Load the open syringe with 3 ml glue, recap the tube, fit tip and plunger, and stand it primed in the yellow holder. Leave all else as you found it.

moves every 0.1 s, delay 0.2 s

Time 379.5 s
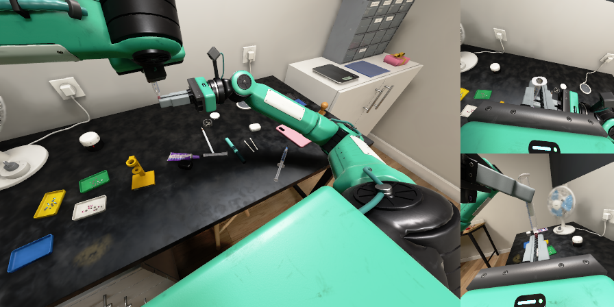C548 R454560348406500465465500594005e589598351 L455540349460553575588500547013e391506271

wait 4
L499500499
hold
L499501499
L499501498
L500501498
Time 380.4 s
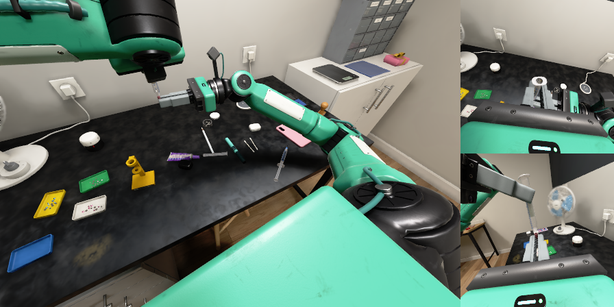C548 R454560348406500465465500594005e588598351 L454540349460553575588500547013e391506271

L500501498
L500502498
L500499499
L499498499
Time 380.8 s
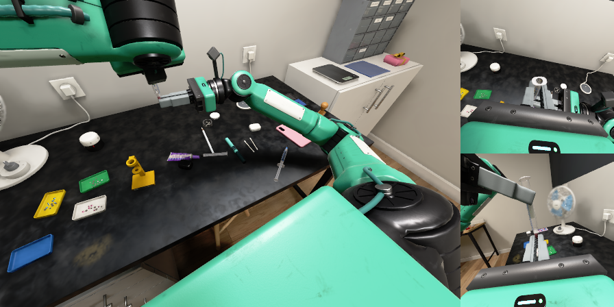C548 R454560348407501464464500593005e588598351 L454541349460553575588500547013e391506271

hold
hold
L500499498
hold
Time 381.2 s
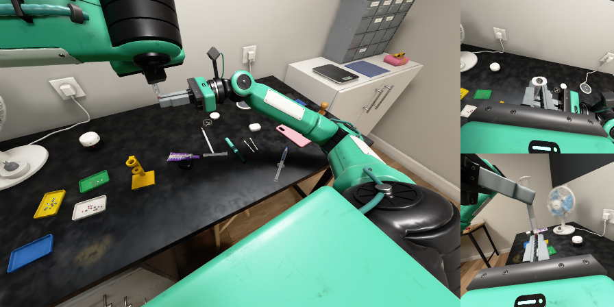C548 R454560348406501465465500594005e588598351 L454541349460553575588500547013e391506271

R500499498500499500500 L500499498500502500500
R500499498500498500500 L500499498500506500500
R499499499500496500500 L500499499500512500500
R499499499500494500500 L500499499500519500500
R499499499500492500500 L500499499501524500500
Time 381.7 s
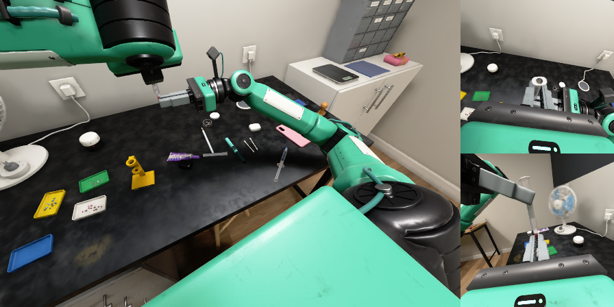C548 R454560348407501462462500593005e588598351 L455541349465553577591500541013e389507270

R499499498500492500500 L500499499501525500500e465521480
R500499498500492501500 L501499499500526500500
R501499498500492501500 L502498499500526500500
R501499498500491500500 L501499499500526500500
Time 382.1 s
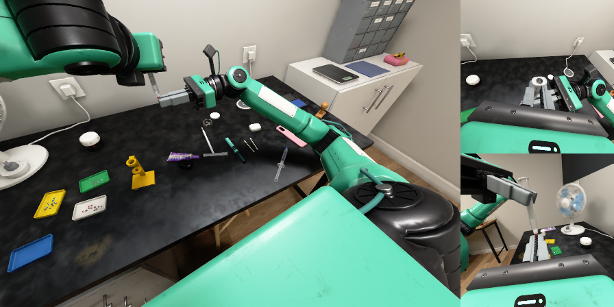C548 R454560348413500450450500587005e582601352 L455541349500553585600499501013e373517261

R500499498500491500500 L501499499501527500500e477523482
R500499498500491500500 L500499498501527500500
R501499498500491500500 L500499498501526500500
R501499499500491500500 L500499499501525500500
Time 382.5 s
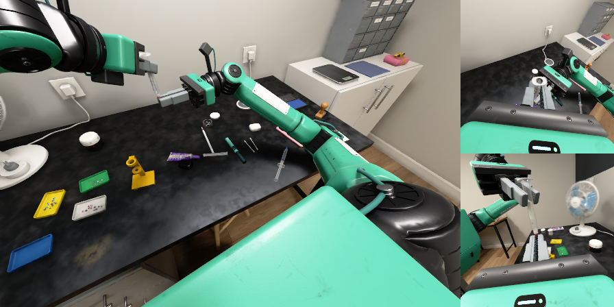C548 R454560348419500441441501581005e577602353 L456541349530553580594498466013e364525255

R501499499500491501500 L500499499501525500500
R501499498500491501500 L500500499500526500500
R501499499500491500500 L500500499501526500500
R501499499500490500500 L501500498501526501500
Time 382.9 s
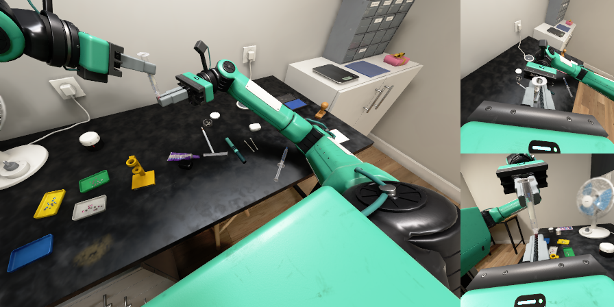C548 R454560348428500431431501572005e571602355 L457541348559552562574497432013e359536253

R501499498500490501500 L501500498501526501500
R501499498500491501500 L501500498501526500500e514522523
R501499498501491500500 L501500498501527499500
R501498498501491500500 L501500497501527499500
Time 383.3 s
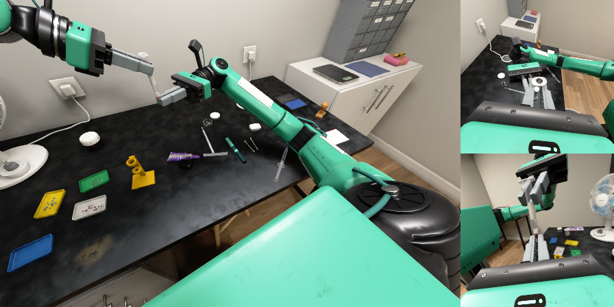C548 R454560348439499421421501561005e564602356 L457541348578552534542497409013e362549260

R500499498500491500500 L502500497501526499500
R500499498500492500500 L502500497501526500500e527503528
R500498498500492500500 L502500496501527500500
R500498498500492500500 L502500496501526499500
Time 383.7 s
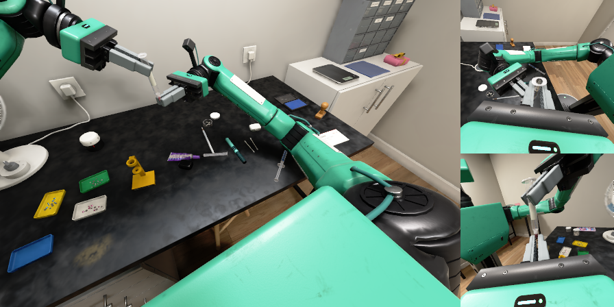C548 R455560347451499413413501549005e556601357 L457541347586551497497498400013e373556274

R499499498500492500500 L502501496501525499500e533495527
R499498499500493500500 L502500496500522499500e530491522
R499498499500496500500 L502500497500516499500
R499498498500498500500 L502500496500509499500
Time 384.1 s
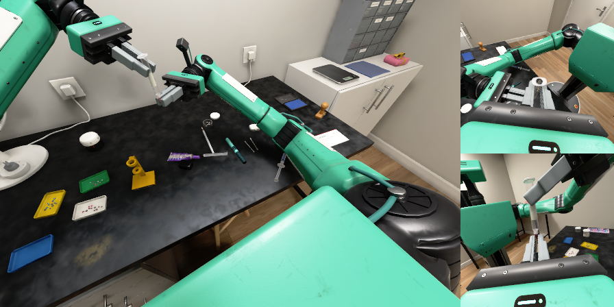C548 R455560347463499407407501537005e550599358 L457541346580550466462499408013e386553285

hold
hold
L501500497499501500500
hold
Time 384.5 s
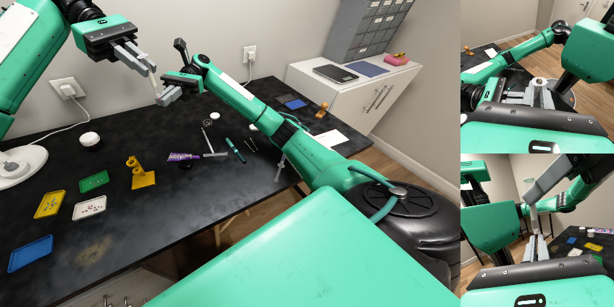C548 R455560347465499406406501535005e549599358 L457541346577550461455499411013e389552287

hold
L502499498
L502498498
L502497497
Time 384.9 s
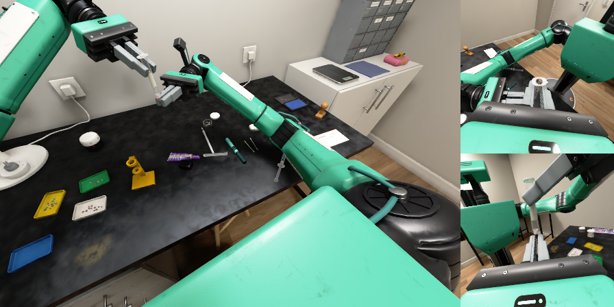C548 R455560347465499406406501535005e549599358 L457541346577550460454499411013e389552287

L502497497
hold
hold
R499500499500501500515
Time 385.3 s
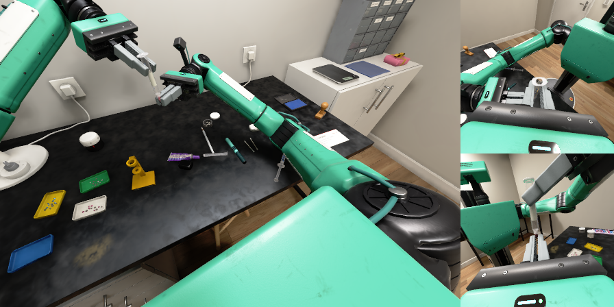C548 R455560347465499406406501535005e549599358 L457540346576550460454499411013e389551287

hold
hold
hold
R500499499
R501499502
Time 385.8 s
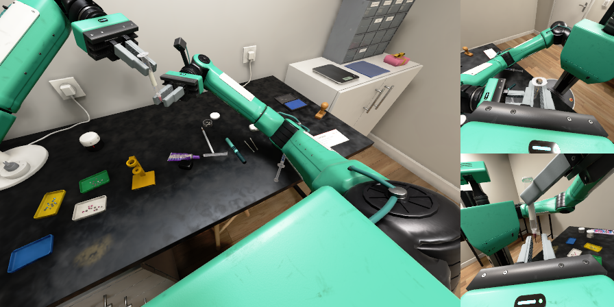C548 R455560347464499407407501536020e549599358 L457540346577550460454499411013e390552287

R503499507
R506500513501500499500
R509502516502501498500
R512507513505504494500 L499501497501497501500
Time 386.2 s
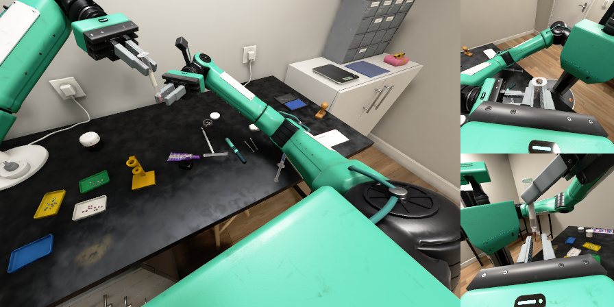C548 R456560350464499407407501536020e549599358 L457540346577550459454498411013e390552287

R515513508508506490500 L497504495501494502500
R518518503511509487500 L494508493501489503500
R519521500512511485500 L492512492501485505500
R519523500512512484500 L490513490501482505500
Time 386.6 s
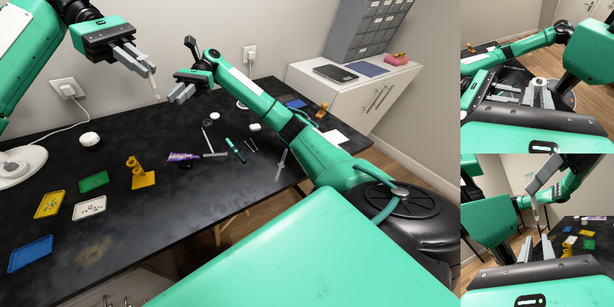C548 R462565355459512410410508543020e555595360 L457542345578552465460498408013e387553285

R519524501512512484500 L489515490500481505500e468508471
R520525501512513485500e539485496 L489515490500481504500e469506470
R520525501512514486500e539485493 L490514490501481503500e472506470
R520525501512514487500e536487491 L490514490501481503500
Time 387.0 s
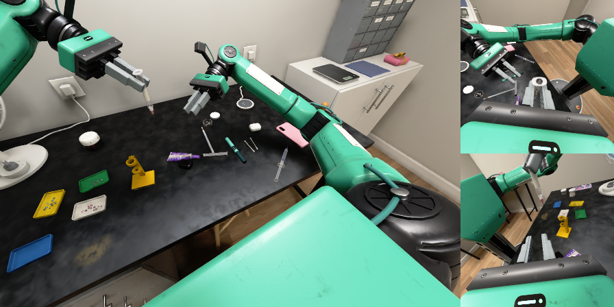C548 R472577356448541425425519563020e577588359 L452549341581559491491497400013e370556271

R520527502511514487500 L489514490501481502500
R520528503511515487500 L489514491501481501500
R520529502511516488500 L489514490501480501500
R521529502511517489500 L488514490501480500500
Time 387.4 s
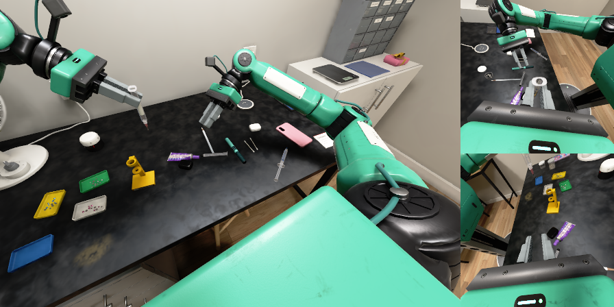C548 R480588358444561444443520579020e590585355 L448555338578561513517499401013e361559260

R522529503511517489500 L488513490502481500500
R522532504511518490500 L488514490502480499500
R521532503511517491500 L488514490502480498500e486498466
R518530502510516492500 L488513490502481498500
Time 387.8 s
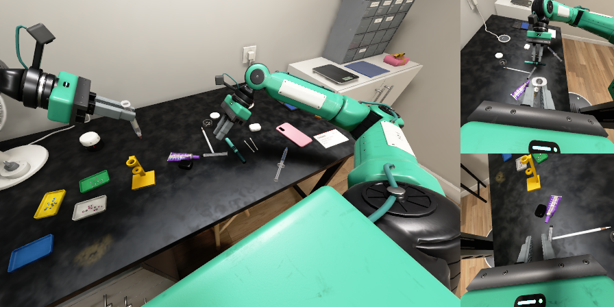C548 R489601360445578471469513594020e604580349 L443562334570560537546501411013e352560245

R514529502509513494500 L487513490503481497500
R505524501506508496500 L488512490503482496500
R497521499502504498500 L489512490503483496500
R494514499 L492509492502487497500
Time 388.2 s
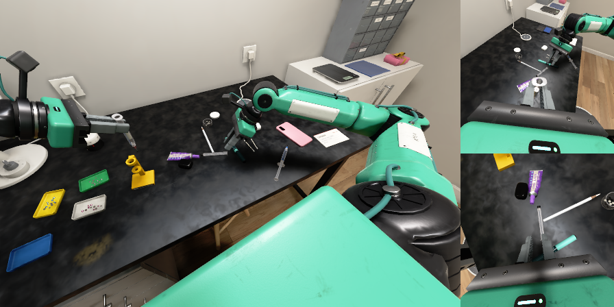C548 R496614361449586494491501600020e614577343 L438567330559556559570501429013e347559231

R495508499 L495506494501491498500
R498503500
hold
R500499499 L500499499
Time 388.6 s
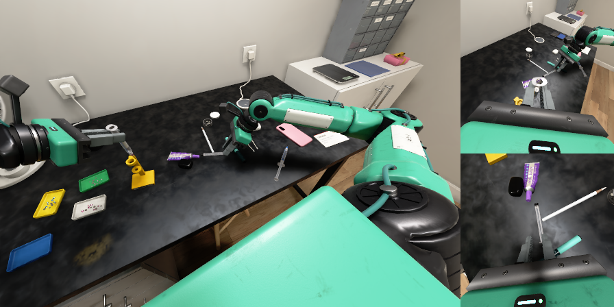C548 R494620361450586496493501600020e612579343 L435571327549552570582500442013e345560223

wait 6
L501500499
hold
hold
L500499499
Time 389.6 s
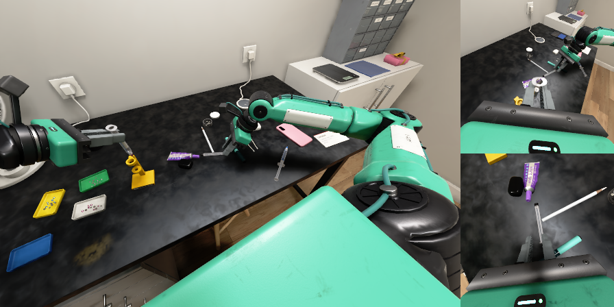C548 R494620361450586496493501600020e612580343 L435571327549552570582500442013e345560222

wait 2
R499501500
R498503502
R497505503
R495507503
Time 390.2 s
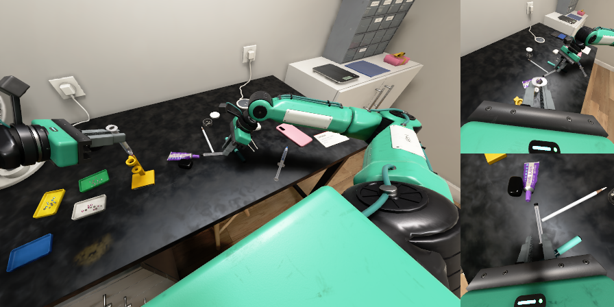C548 R494620361450586496493501600020e612580344 L435571327549552570582500442013e345560223

R495508502501500500500
R495508501
R496506500e496501502 L501499499501500500500
R498503499
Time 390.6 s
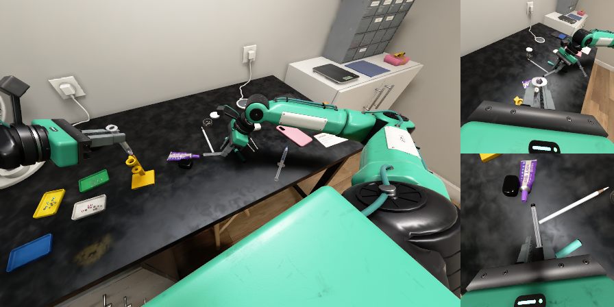C548 R492624363450587496493500600020e610582345 L435571327549552570582500442013e345560222

R499501499
hold
hold
R500499499500500500480
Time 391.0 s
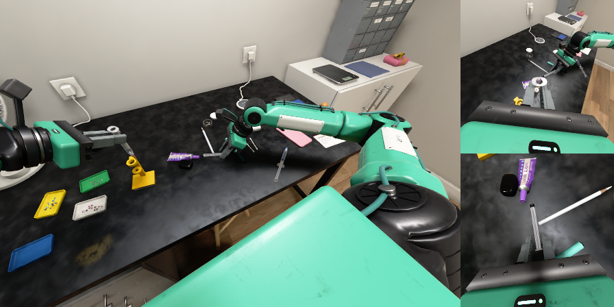C548 R491626363450587496493500600020e609583345 L435572327549551570582500442013e345561222

hold
hold
hold
hold
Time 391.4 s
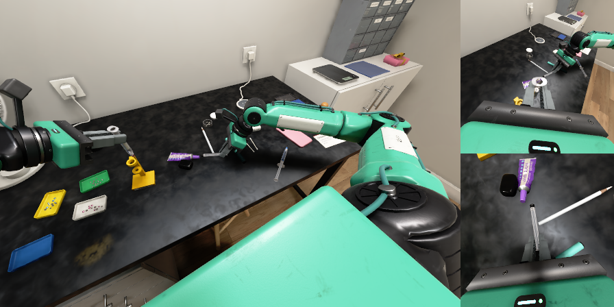C548 R491626363450587496493500600008e609583345 L435572327549551570582500442013e345561222

hold
hold
hold
R501499500
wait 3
R500492499
R499484498501499500500
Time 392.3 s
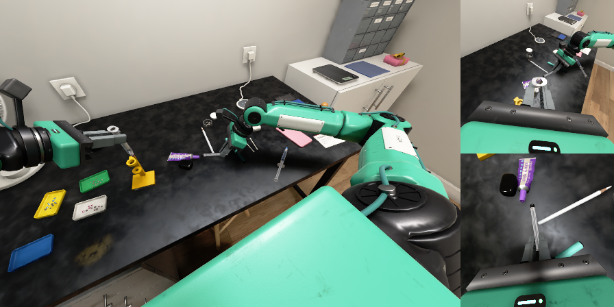C548 R491626363450587496493500600008e609583345 L435572327549551570582500442013e345561222

R496472496504494501500
R491462493507489503500
R485456489513481505500
R480454486518475506500
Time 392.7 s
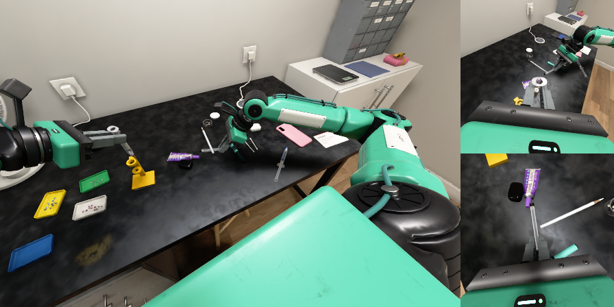C548 R490617362449586497486496599006e608581346 L435572327549551570582500442013e345561222

R477454484520472506500
R476456483521471506500
R476458484523472507500e476492515
R476459484523473507500 L500499499
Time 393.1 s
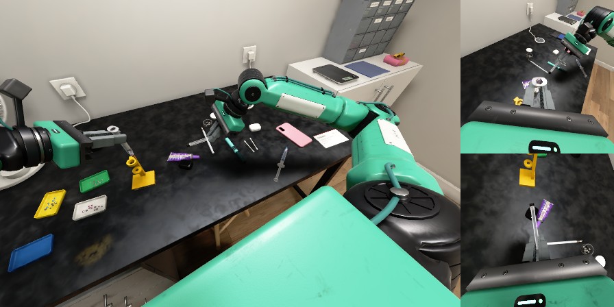C548 R481598356443582499452468582006e602579351 L435572328549551570582500442013e345561222

R476460483523473506500
R476461483524474505500
R476462484525474506500
R477464484525474506500
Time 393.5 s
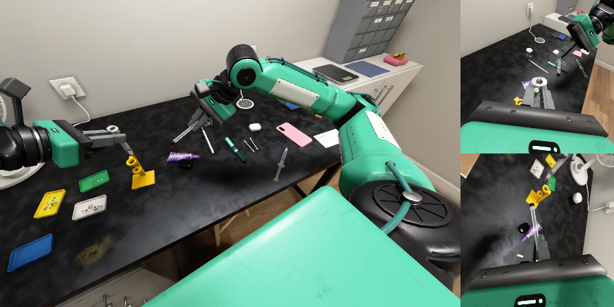C548 R468577349435576502429438533006e587574359 L435571328549551570582501442013e345561222

R478466484526476505500
R478468484526477505500
R477469484526477505500
R477470484527477504500e471482507
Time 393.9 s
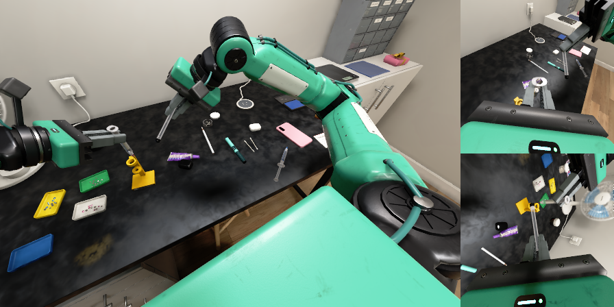C548 R459564343429570505430430485006e578570363 L435571327549551570582500442013e345561222

R477470484529477504500
R477472483529478504500
R477474483529479504500
R477474484530479504500
